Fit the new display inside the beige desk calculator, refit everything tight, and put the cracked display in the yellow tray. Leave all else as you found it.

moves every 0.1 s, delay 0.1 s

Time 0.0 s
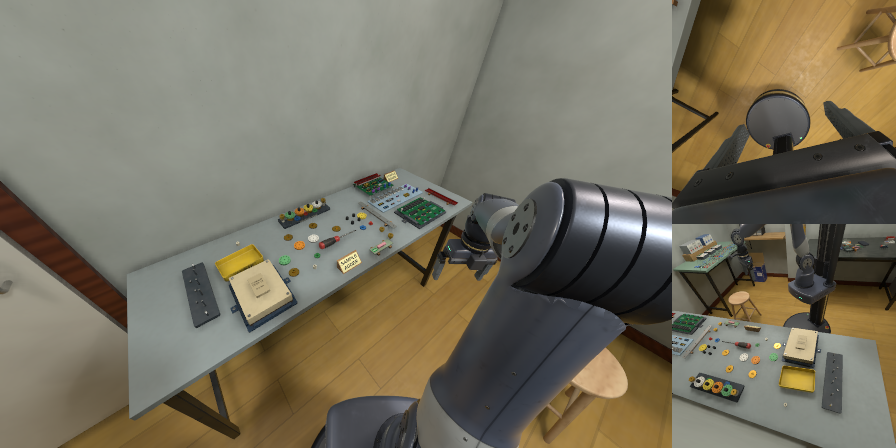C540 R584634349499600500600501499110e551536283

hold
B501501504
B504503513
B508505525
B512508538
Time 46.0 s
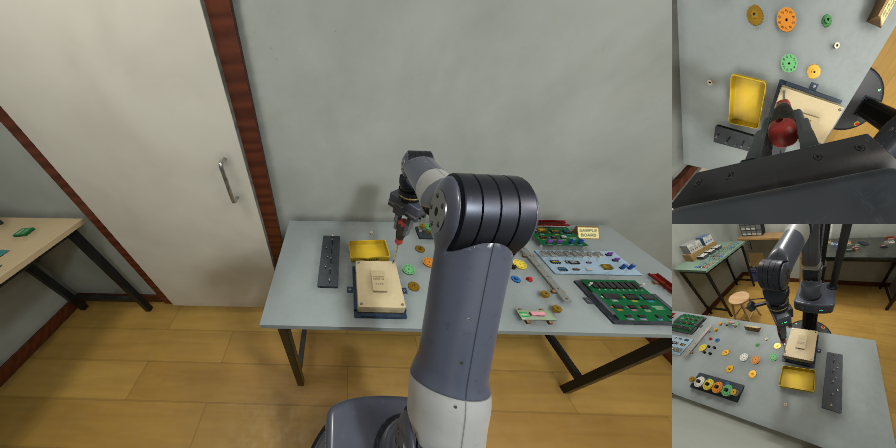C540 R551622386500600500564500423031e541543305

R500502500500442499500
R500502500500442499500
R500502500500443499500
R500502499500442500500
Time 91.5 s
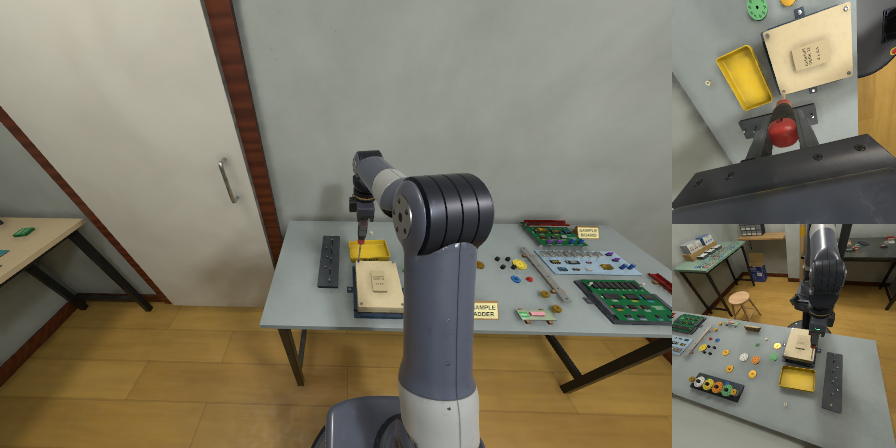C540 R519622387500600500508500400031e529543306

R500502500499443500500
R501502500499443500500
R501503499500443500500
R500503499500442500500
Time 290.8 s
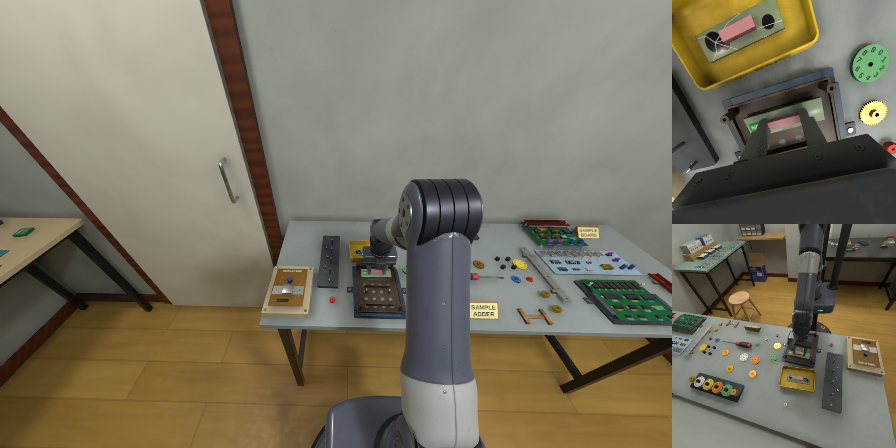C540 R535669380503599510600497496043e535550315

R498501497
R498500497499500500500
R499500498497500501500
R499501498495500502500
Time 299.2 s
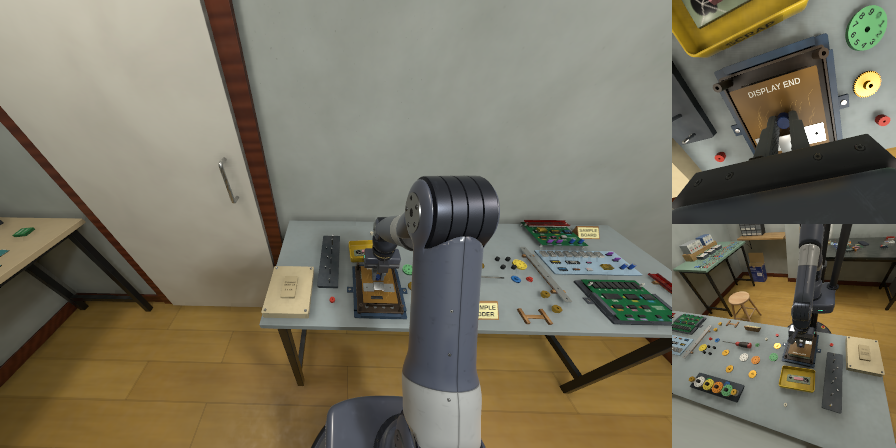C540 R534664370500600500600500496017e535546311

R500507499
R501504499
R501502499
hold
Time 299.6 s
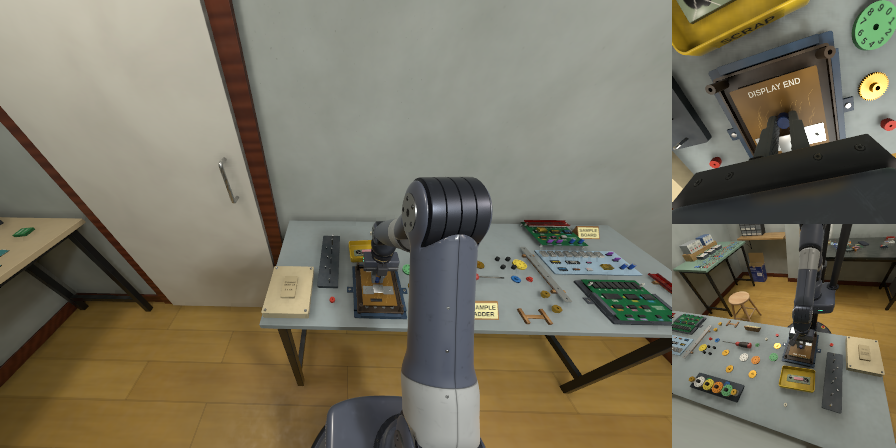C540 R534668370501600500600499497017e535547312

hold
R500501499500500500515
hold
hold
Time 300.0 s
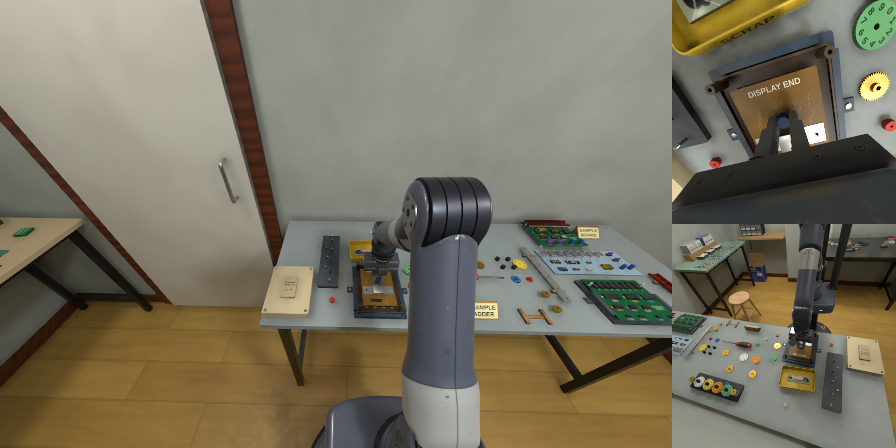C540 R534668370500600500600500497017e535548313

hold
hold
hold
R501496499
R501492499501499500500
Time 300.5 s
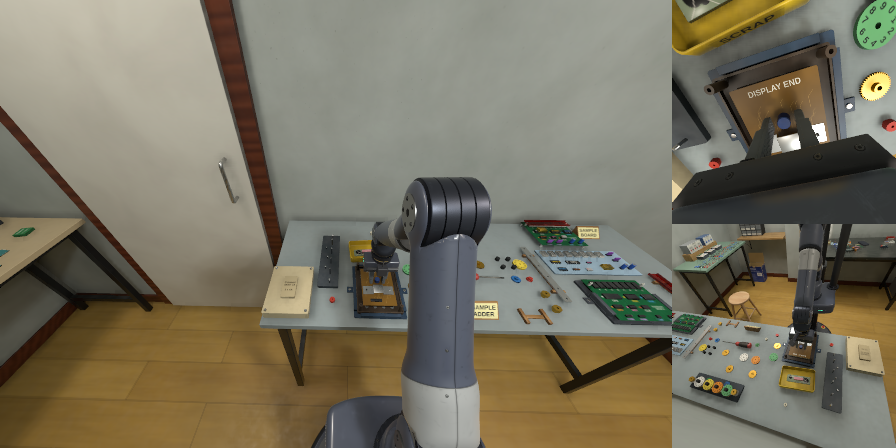C540 R534668370500600500600500497032e535548313

R505484497501494500500
R513475494500486500500
R524474489499478500500
R536480483499472499500
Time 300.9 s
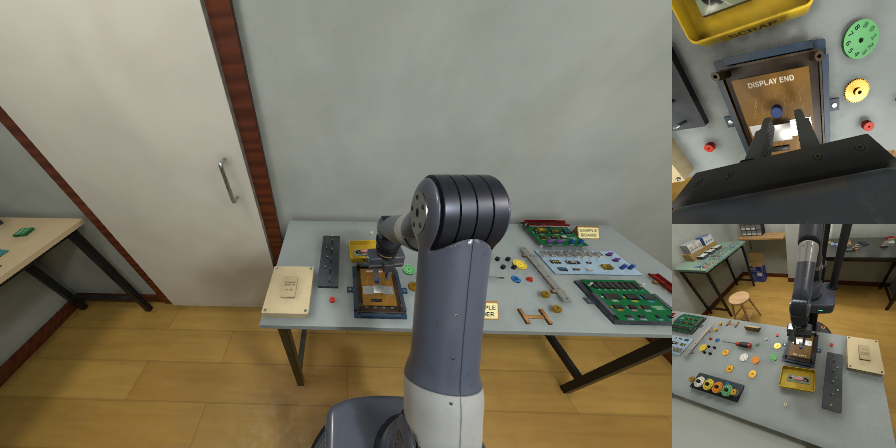C540 R538660369500600501599500512032e536544308

R545488479500468499503
R549496477500466500500
R549503477500466500500
R546509479499467499500
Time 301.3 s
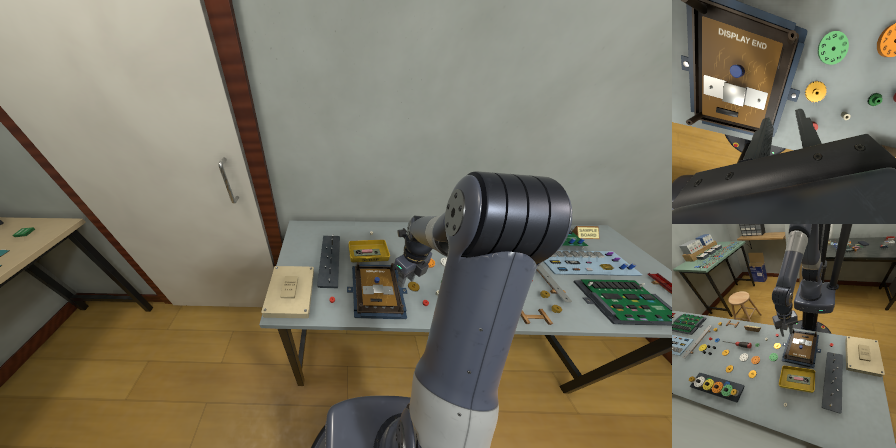C540 R557656359499600501582500557035e544540300

R539516482499470499500
R528522487500474499500
R516521492500480499500
R508515496500488499500
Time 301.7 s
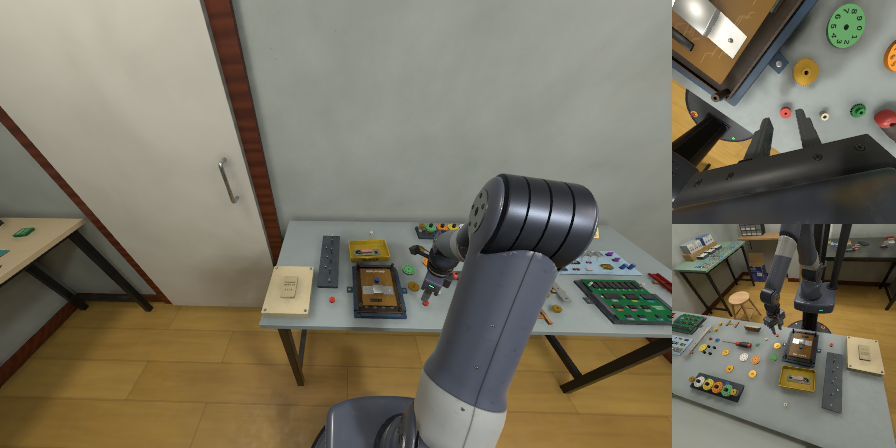C540 R572664352499600500551500586035e552541300

R503508499500494500500
R500502499500498500500
hold
R500499500
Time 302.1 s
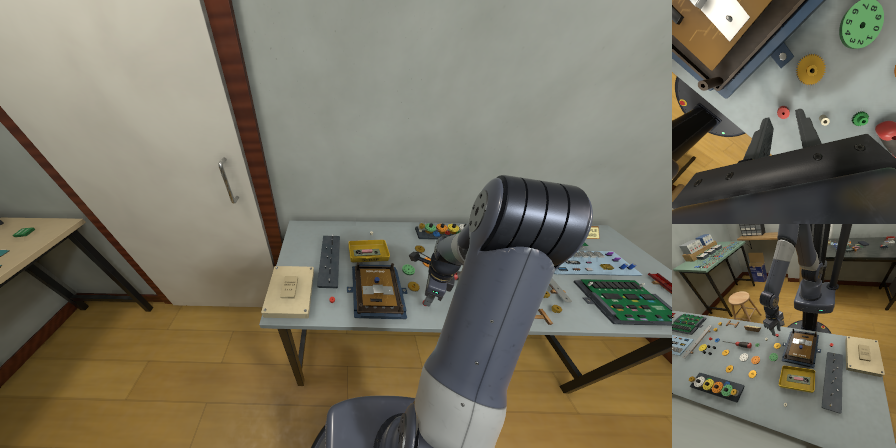C540 R573667352500600500544500590035e554543302

hold
R500502499
R500505499
R500510499
R500514499
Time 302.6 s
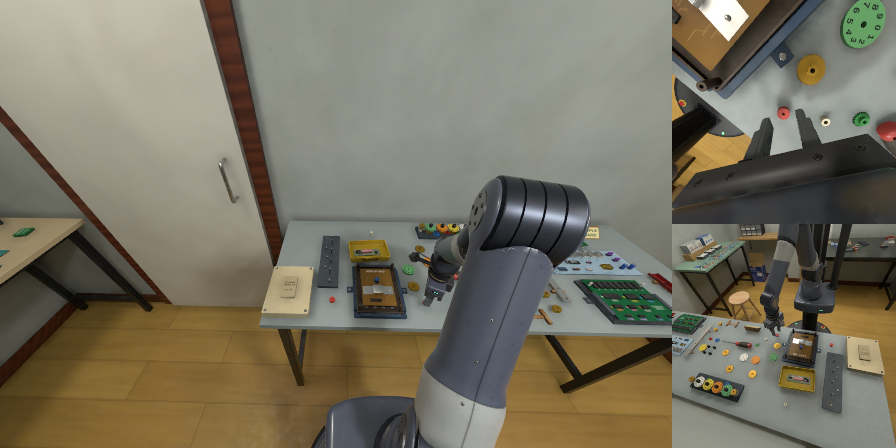C540 R573668352500600500544500590035e554543303

R500514499
R500510499
R500504500
R500501499
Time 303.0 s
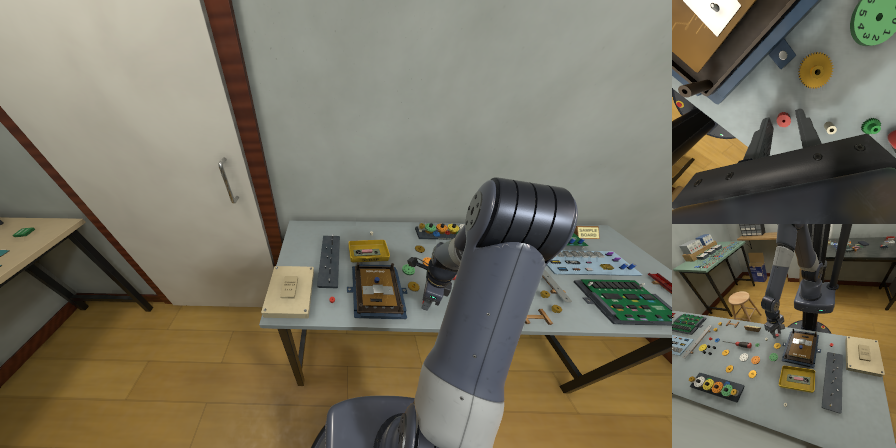C540 R573674352500600500544500590035e555546307

hold
R500500499500500500479
hold
hold
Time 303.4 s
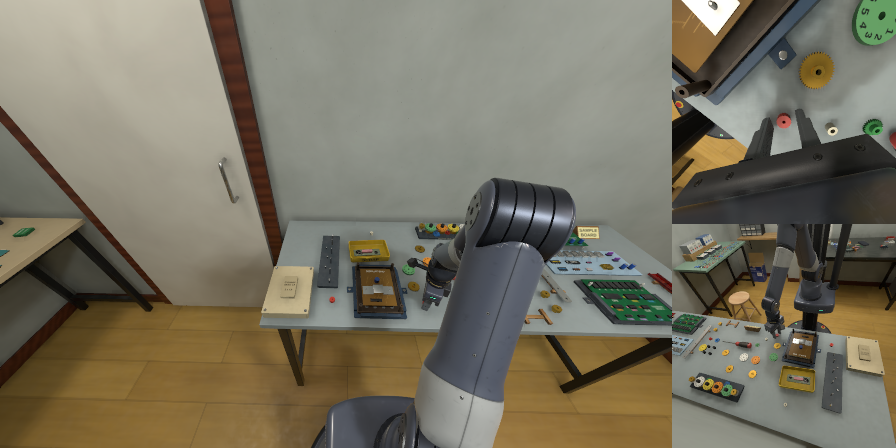C540 R573674352500600500544500590030e556546307

hold
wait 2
R500499500500500500493
R500498500500500500504
R500495499
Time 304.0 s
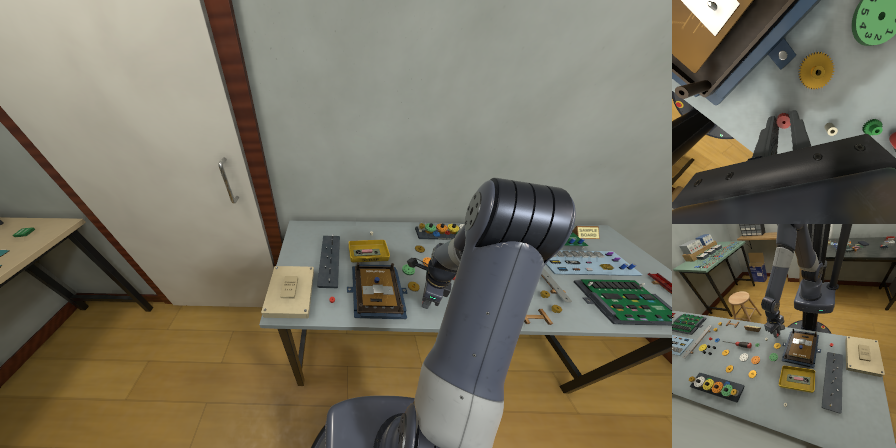C540 R573674352500600500544500590019e556546307

R499489499500497500500
R498479500500488500500
R495469502500476500500
R486466504500463500500
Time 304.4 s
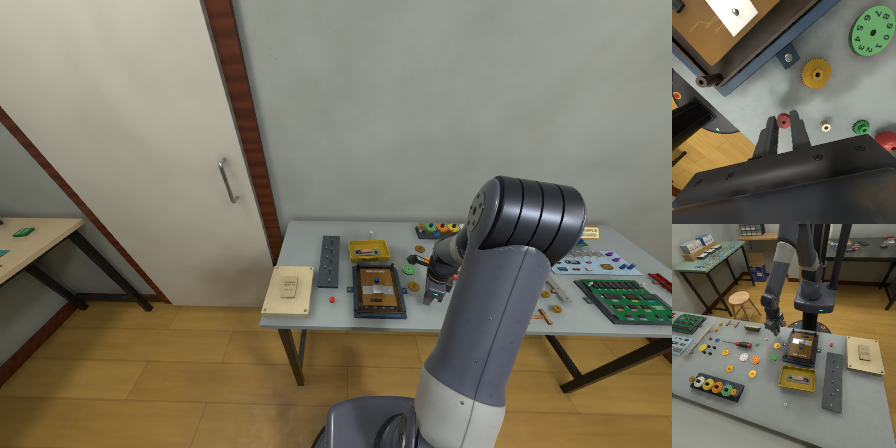C540 R573667352500600500532500595019e554544304

R477469506500454499500
R469477509500450499500
R463486511500449500500
R460495511499449500500
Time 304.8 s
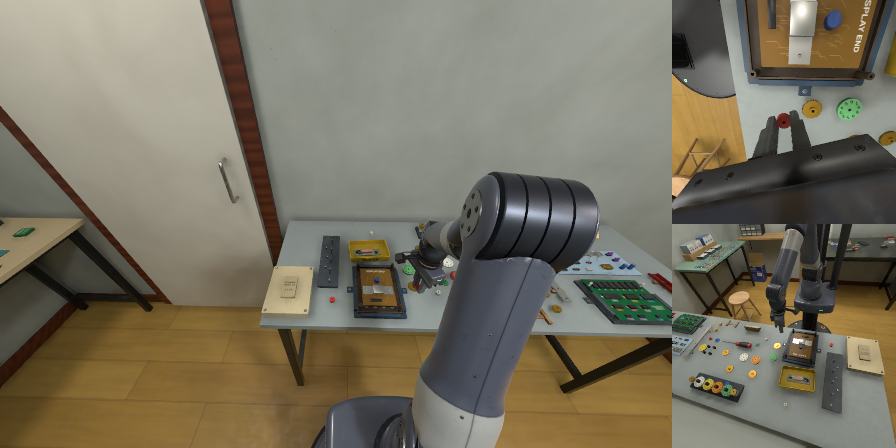C540 R561655356501600501463500593019e547539297

R460502511499450500500
R467510509500455500500
R477516507500463501500
R487515504500477501500
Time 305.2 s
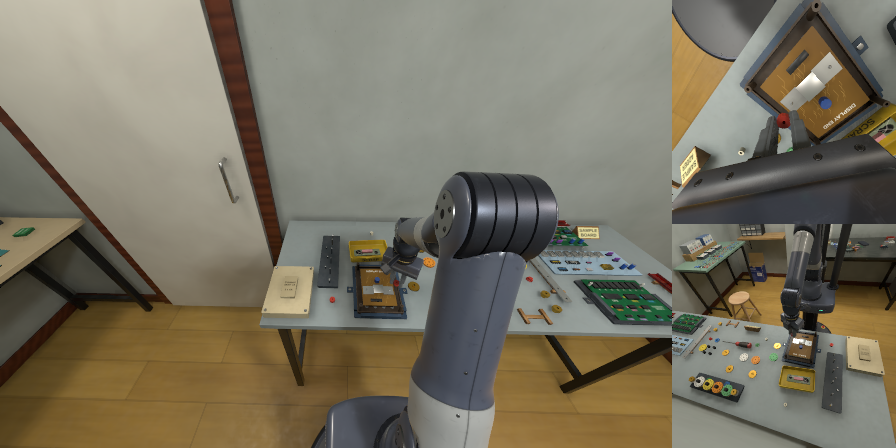C540 R546658360501600500411501546019e540539300

R495511501501490500500
R500506499501497500500
R501502499500499500500
hold
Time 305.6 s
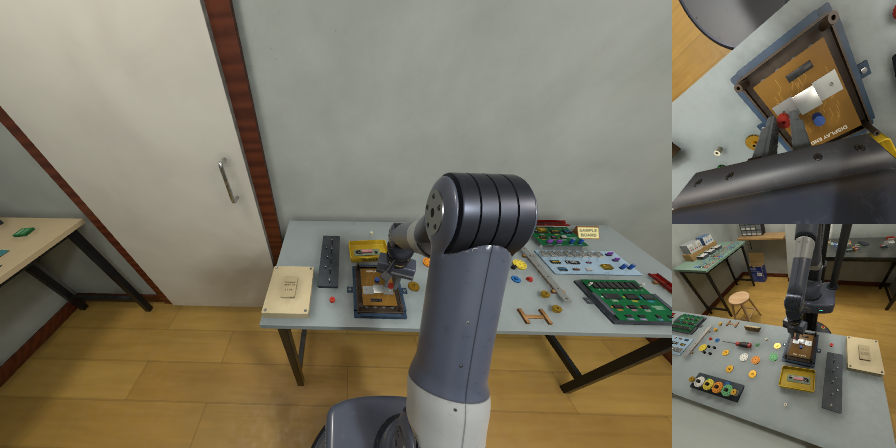C540 R544662361500600500405500532019e539541304

hold
R501501499
R501503499
R500505499
R500506499
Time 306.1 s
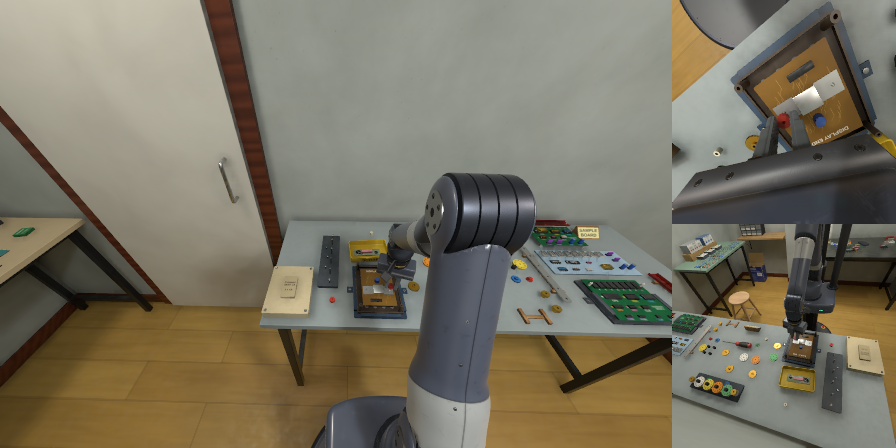C540 R544663361500600500405500532019e539542304

R500506499
R501505500
R501503500
R500501499
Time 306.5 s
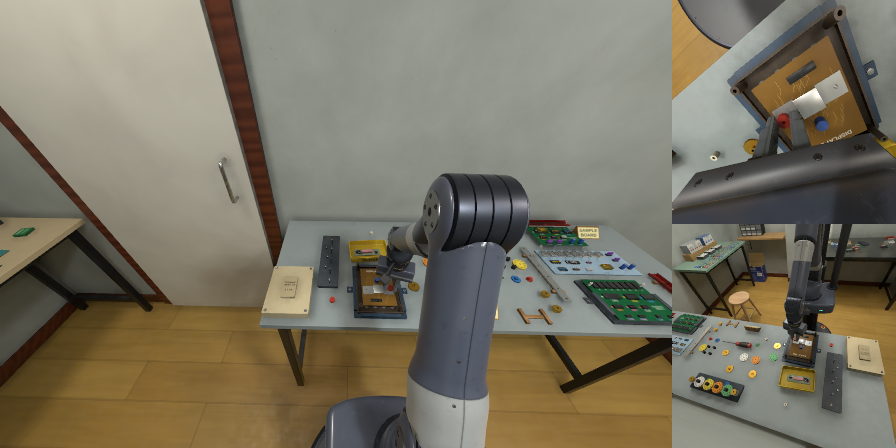C540 R544665361500600500405500532019e539543306

R500500499
hold
hold
R500500499500523500500
R500500499500546500500
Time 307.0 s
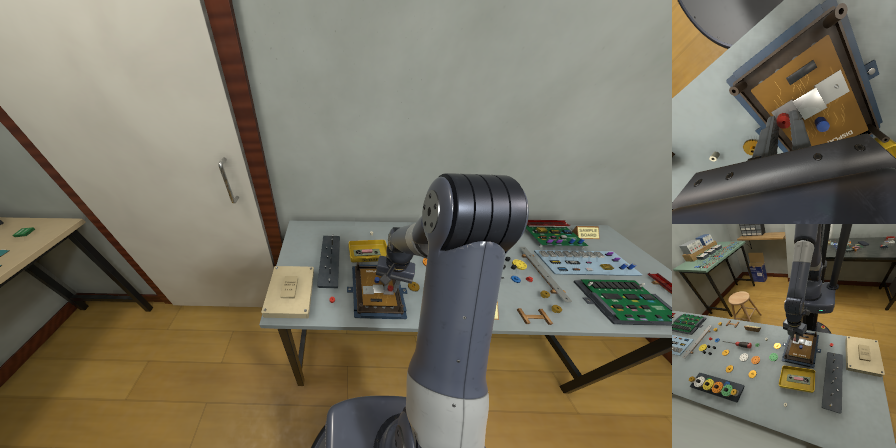C540 R544666361500600500407500536019e539543306

R500500499500554501500
R500500499501554501500
R500500499501555500500
R500500499500554500500
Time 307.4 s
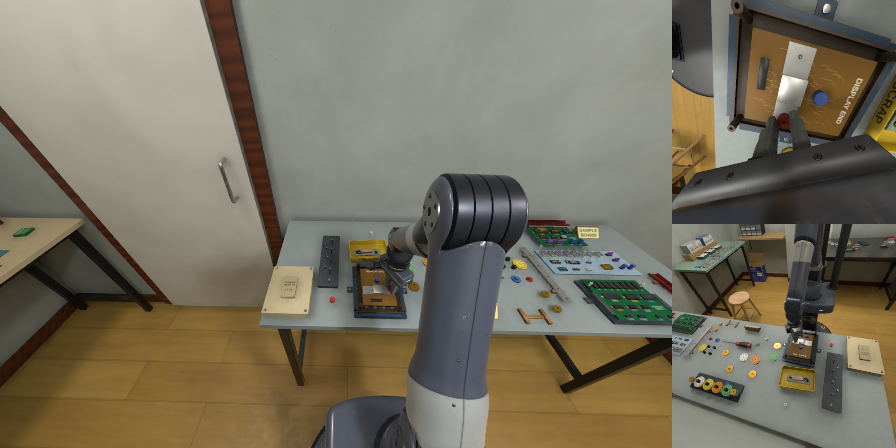C540 R544666361500600500462500593019e539543306

R500500499500554501500
R500500499500555501500
R500500499500555501500
R500500499501555501500
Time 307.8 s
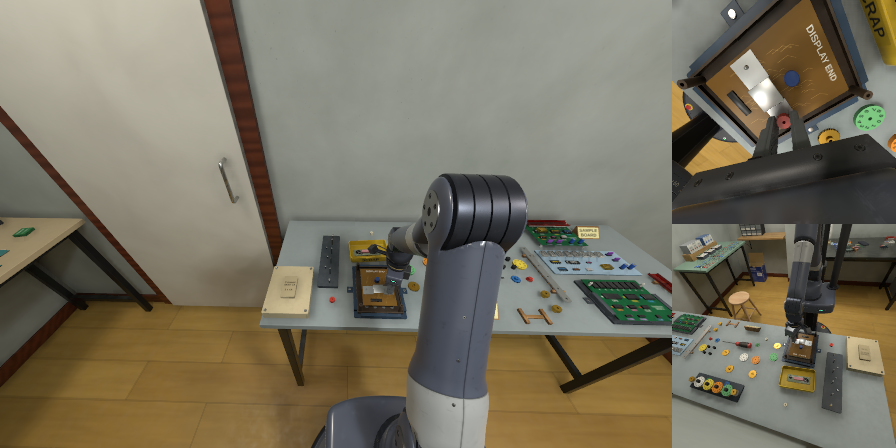C540 R544666361500600500543500590019e539543306

R500500499501555501500
R500500499500554500500
R500500499500554500500
R500500499500554501500
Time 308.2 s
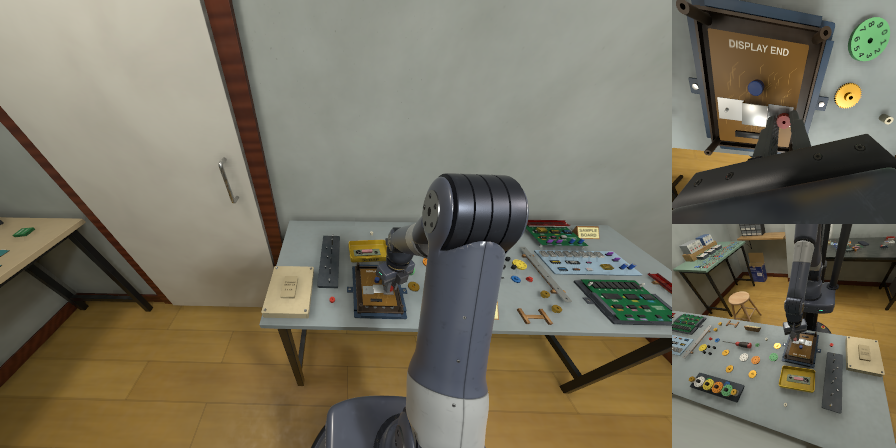C540 R544666361500600500595500530019e539543306

R500500499500555501500
R500500499500555501500
R500500499500554501500
R500500499501554501500
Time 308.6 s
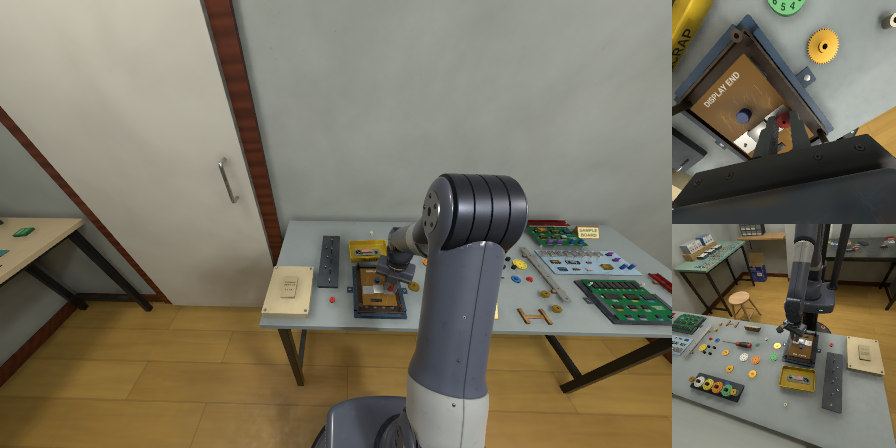C540 R544666361500600500586500450019e539543306

R500500499501554500500
R500500499500554501500
R500500499500554501500
R500500499500554500500
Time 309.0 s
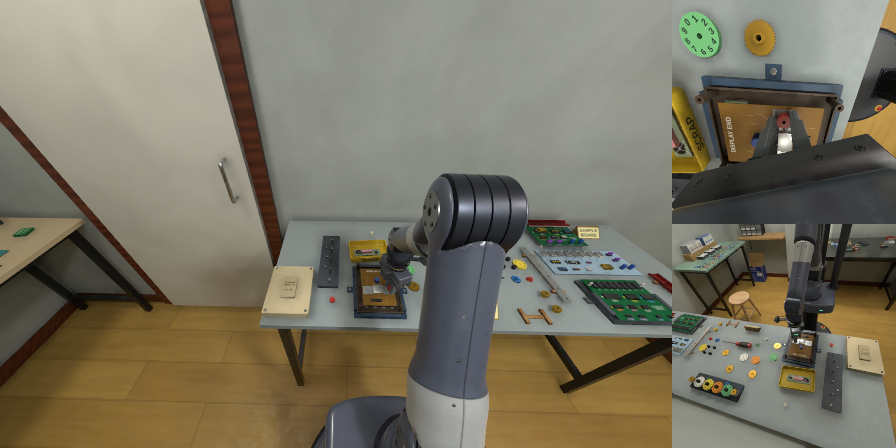C540 R544666361500600500521500402019e540543306

R500500499501554500500
R500500499501555500500
R500500499500554501500
R500500499500555501500
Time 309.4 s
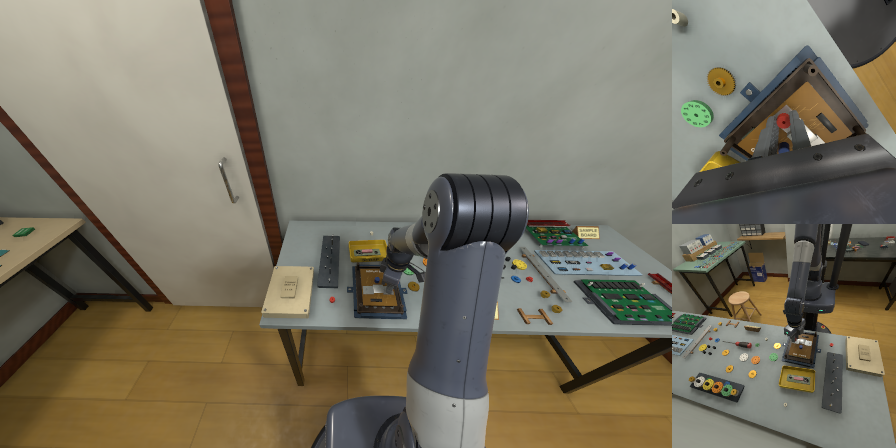C540 R544666361500600500442500418019e539543306

R500500499500554500500
R500500499500550500500
R500499499500532500500
hold
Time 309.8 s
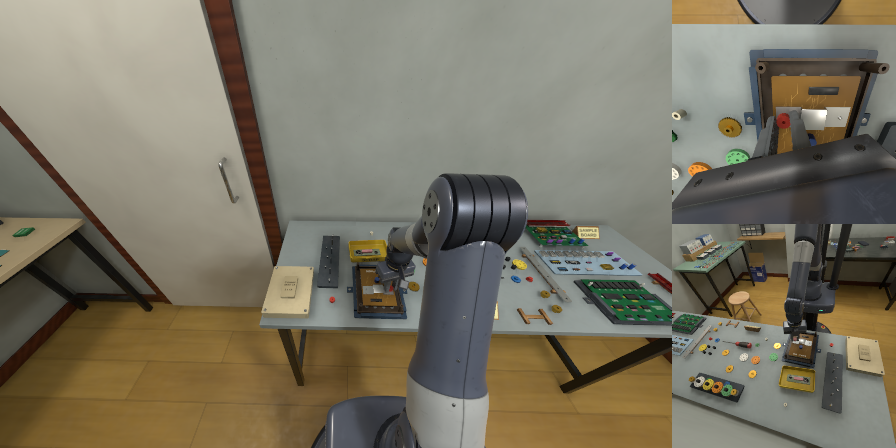C540 R544666361500600500402500480019e539543306

R500499499500502500500
hold
hold
R500499499500499500510
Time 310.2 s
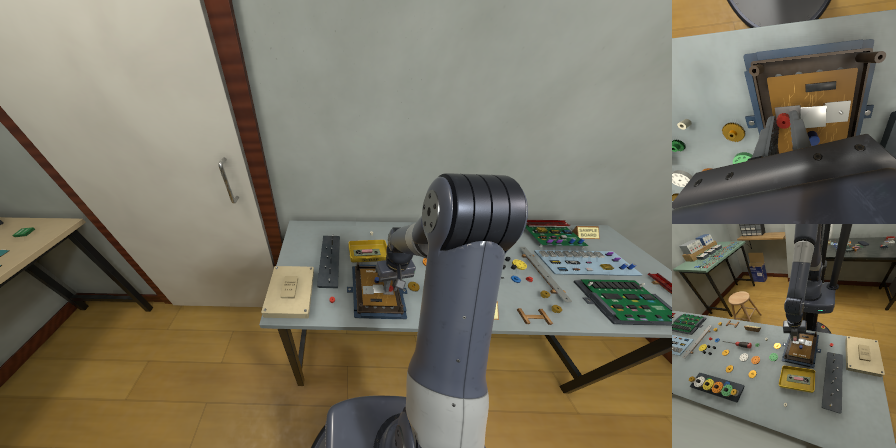C540 R544666361500600500401500485019e539543306

R500499499500499500508
hold
hold
R499500500500496501500
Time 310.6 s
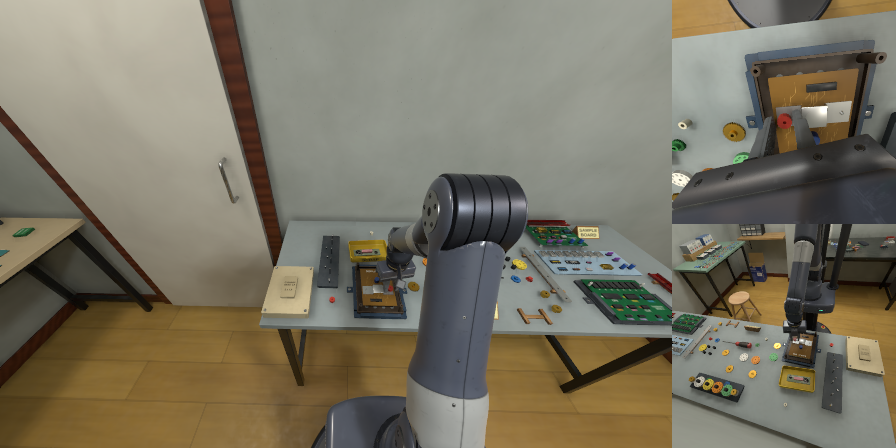C540 R544666361501600500401501484026e539543306

R499499500500476501500
R500497499500455500500
R499498498500446500500
R499499499500444500500
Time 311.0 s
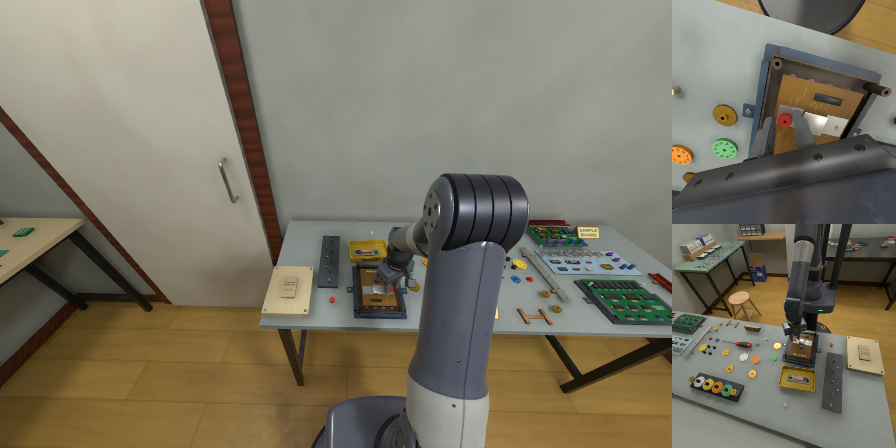C540 R544665361500600500418500443027e539543306

R500499500500445500500
R501499499500444500500
R501499499500444500500
R500500500500445500500
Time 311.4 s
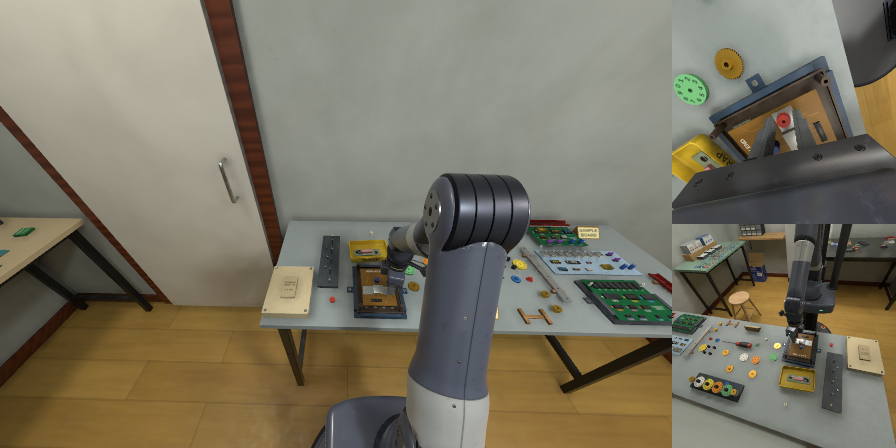C540 R544665361500600500488500401027e540543306

R500500500500445499500
R500500499500445499500
R500499499500445500500
R501499499500445500500
